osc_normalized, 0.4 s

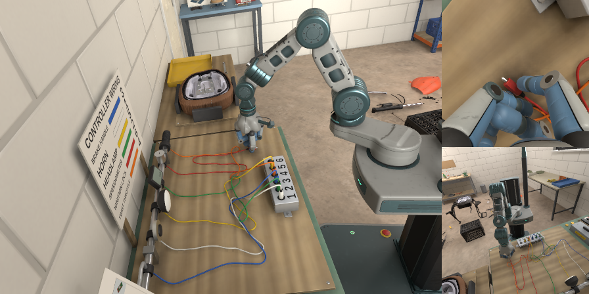R 537 -133 19, 1 0 -100, 97 26 0, 0, tips 0 19 132, 16 0 157, 0 -19 97, -17 0 158. Base. Camera 439 866 790, 17 -78 -60, -98 -12 -12

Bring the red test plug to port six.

[0.000, 0.000, 0.000, 0.000, 0.000, 0.000, 1.00, 0.000, 0.000, 0.000, -0.030, 0.000, 0.002, 0.000, 0.000, 0.000, 0.038, 0.000, -0.002, 0.000, 0.000, 0.000]
